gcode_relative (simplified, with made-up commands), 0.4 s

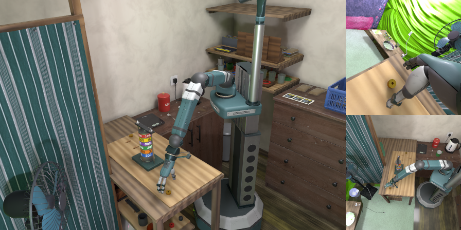R 537 500 75, 0 0 -100, 71 71 0, 96, tips 15 -12 123, 24 106 124, 6 106 125. Base. Camera 659 1692 1116, -13 -88 -46, -98 17 -5

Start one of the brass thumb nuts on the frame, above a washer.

G91 G1 X-0.2 Y0.0 Z-11.1 A0.0 B0.0 C0.0 S69.1
M100 (thumb) 0.0 19.0 1.5
M100 (index) -0.1 -18.8 1.5
M100 (middle) -0.5 -15.5 0.5
